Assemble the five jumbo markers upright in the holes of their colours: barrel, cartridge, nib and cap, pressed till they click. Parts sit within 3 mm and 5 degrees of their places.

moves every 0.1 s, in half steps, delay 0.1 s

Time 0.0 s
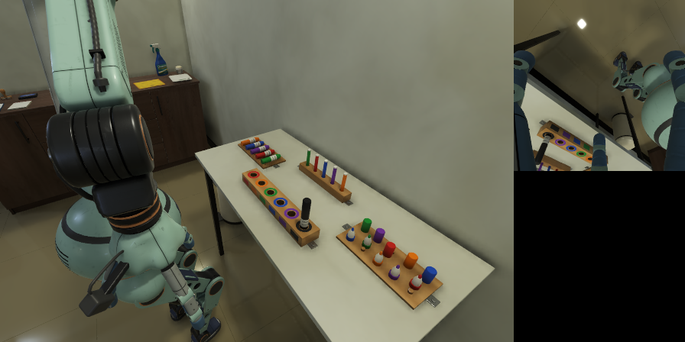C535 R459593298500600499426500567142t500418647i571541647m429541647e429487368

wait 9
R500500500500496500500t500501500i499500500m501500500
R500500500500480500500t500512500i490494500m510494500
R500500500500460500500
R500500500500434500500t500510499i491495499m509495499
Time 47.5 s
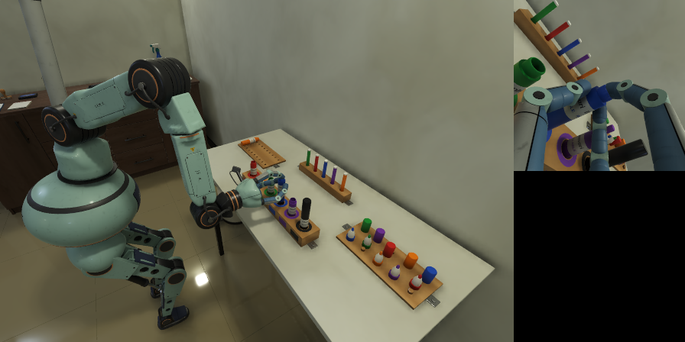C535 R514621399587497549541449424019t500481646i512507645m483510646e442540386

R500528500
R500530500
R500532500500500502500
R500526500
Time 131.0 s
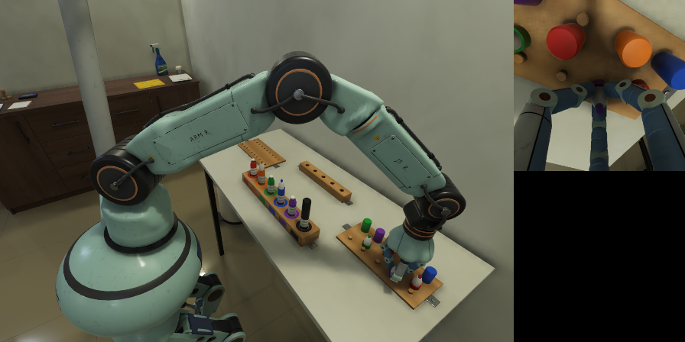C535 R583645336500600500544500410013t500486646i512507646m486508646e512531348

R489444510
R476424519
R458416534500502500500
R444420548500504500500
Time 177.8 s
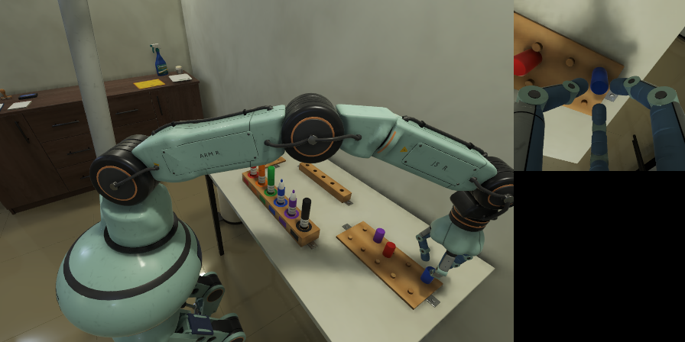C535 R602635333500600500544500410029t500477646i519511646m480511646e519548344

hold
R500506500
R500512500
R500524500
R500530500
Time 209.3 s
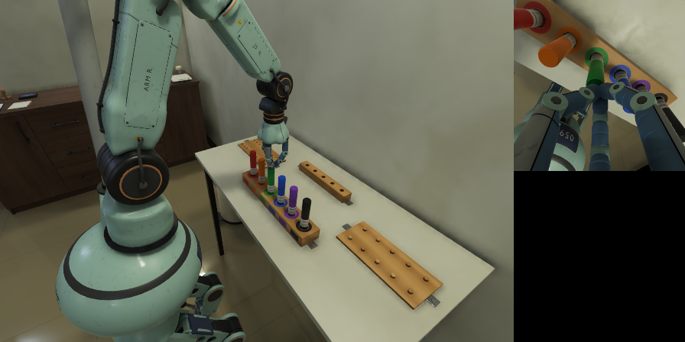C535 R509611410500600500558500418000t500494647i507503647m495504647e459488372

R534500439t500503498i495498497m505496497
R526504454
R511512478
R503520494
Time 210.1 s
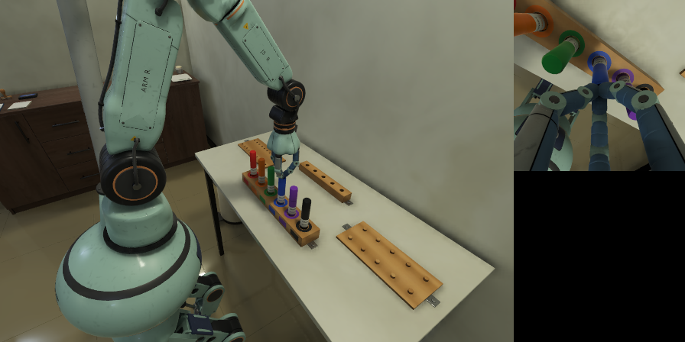C535 R515613400501600500558500418000t500492647i508502646m495503646e462488371

R498530500
R498508500t500508497
R498488500i491497497m508495497
R500486502t500508497
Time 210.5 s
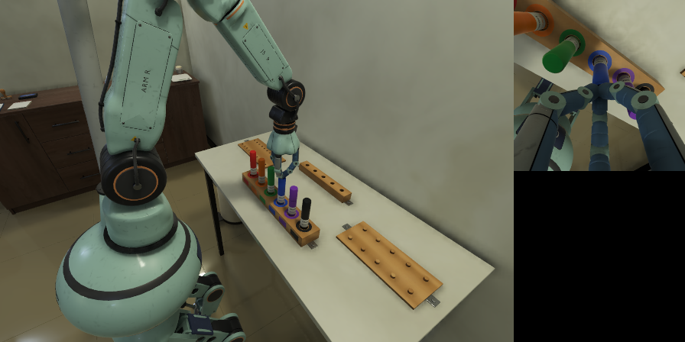C535 R515613400500600500558500418000t500493647i507503647m495504647e461488370

Rt500509496i489495495m510493494
Rt500510495i488494493m511492493
Ri487494493m512492492
R502500498t500511494i486493491m513491491
R510498483t500512494i485493491m514491491
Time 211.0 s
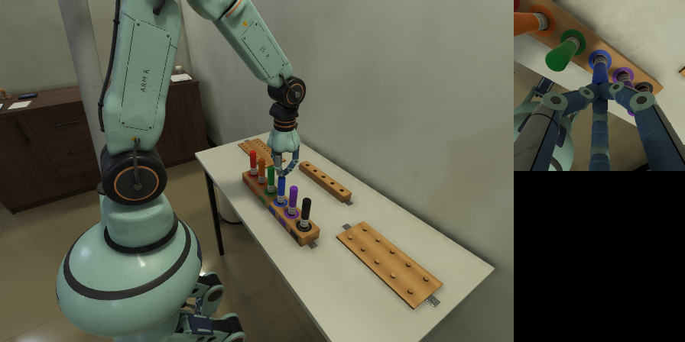C535 R515612400500600500558500418000t500493647i507503647m495504647e461488370

R519498465t500510495i488494493m512492493
R531498445t500504498i495498497m505496497
R536500437
R526504456m505496497
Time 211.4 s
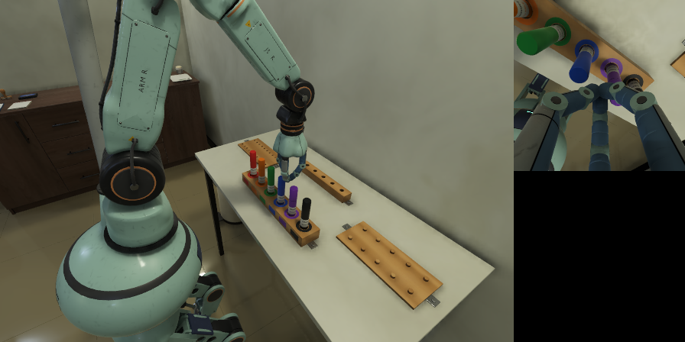C535 R521611390500600500558500418000t500493647i508503647m495504648e462488368

R513512478
R505520493
R500524498t500504497
R498528500m504498497
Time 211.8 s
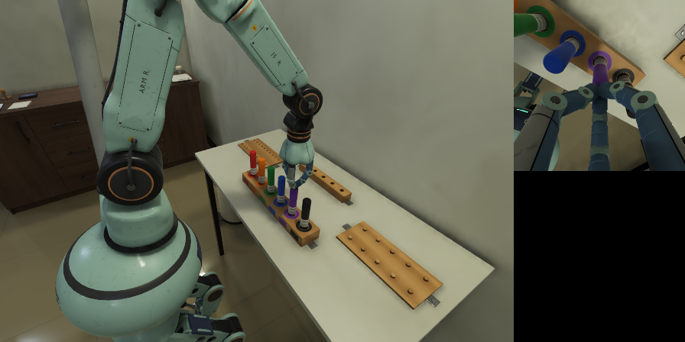C535 R523613387500600500558500418000t500492647i508502646m496503646e464489367

R498534500i494499498
R498534500t500516491i481492488m517491488
R496528501t500518490i479490487m520490487
R498508500t500513494i485493492m515492492
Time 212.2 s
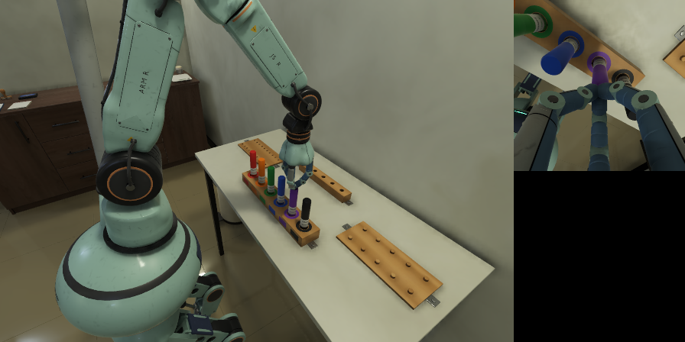C535 R523614387501600500558500418000t500492646i507501645m496503645e465489368

R498488500t500509496i490496496m509495496
R500484500t500507497i491497497m508495497
Rt500509496i489496495m510494495
Rt500510496i488495494m511493494
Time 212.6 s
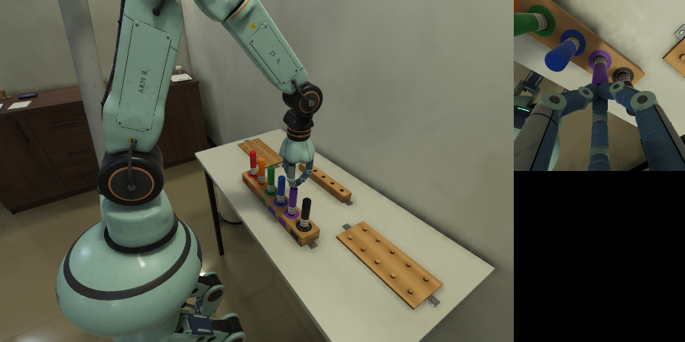C535 R523611386500600500558500418000t500492647i507502647m495503647e463488367

Rt500511495i487494493m512492493
R500498502m512492492
R498486500t500501497i496500496m503498496
R494472497t500483500i513510500m485508500
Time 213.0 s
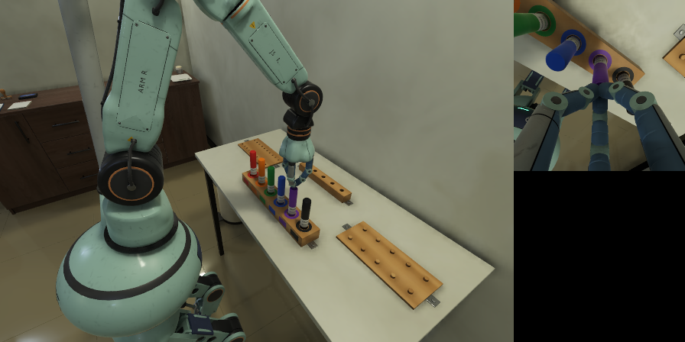C535 R522610387500600500558500418000t500492647i507502647m495504647e462488367

R476456487t500474500i525516500m472515500
R456448476t500472500i525515501m473515501
R439454464i517510500
R432464459500500500500
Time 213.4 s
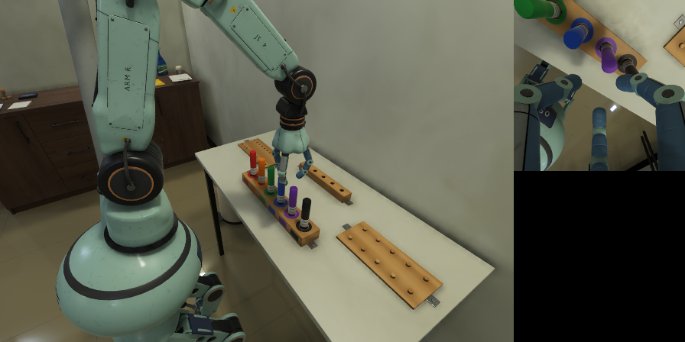C535 R514600382500600500558500418055t500464647i531517647m470518647e449483362

R443476469t500498500
R463486481
R483494490
R495498497
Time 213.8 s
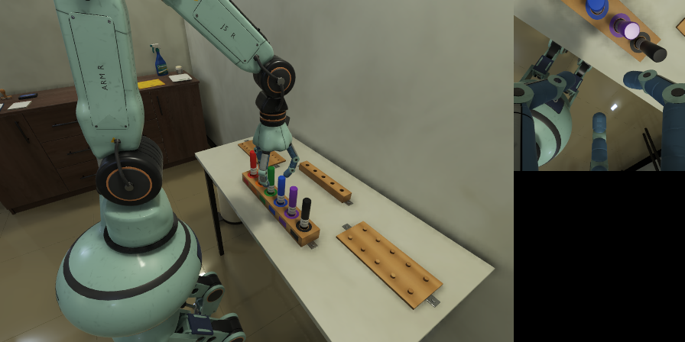C535 R505597377501600500558500418061t500462647i533519646m467519647e439481359

hold
hold
hold
hold
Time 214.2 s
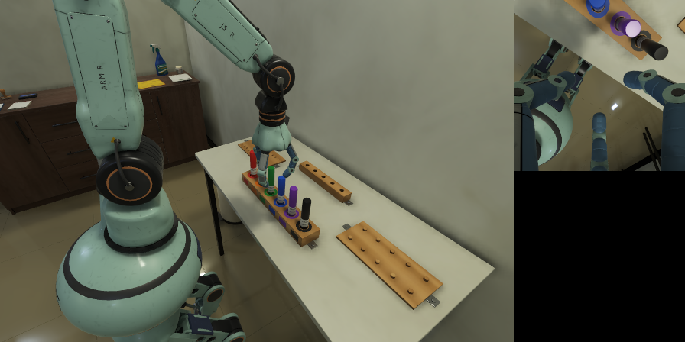C535 R505596377500600500558500418061t500462647i534519646m467519647e438481359

hold
hold
hold
hold
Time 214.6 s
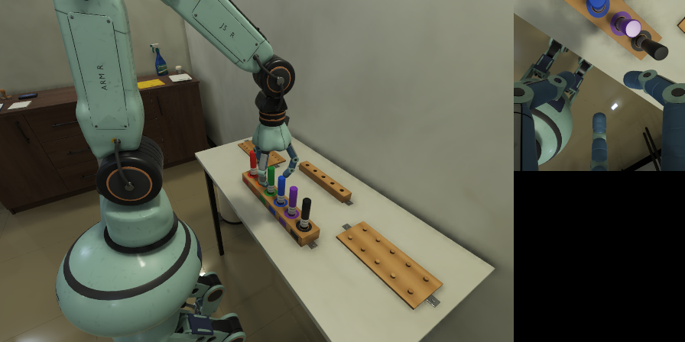C535 R505596377500600500558500418061t500462647i534519646m467519647e438481359

hold
hold
hold
hold
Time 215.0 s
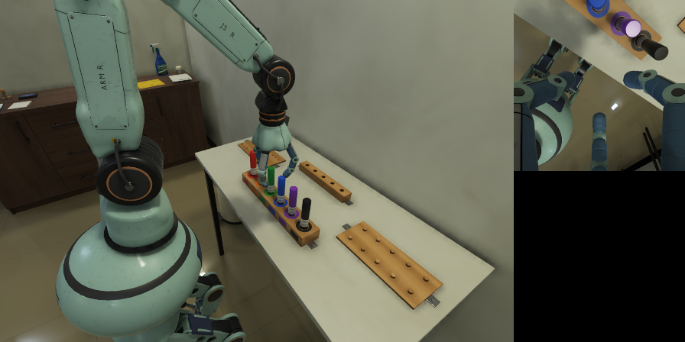C535 R505596377500600500558500418061t500462647i534519646m467519647e438481359

done
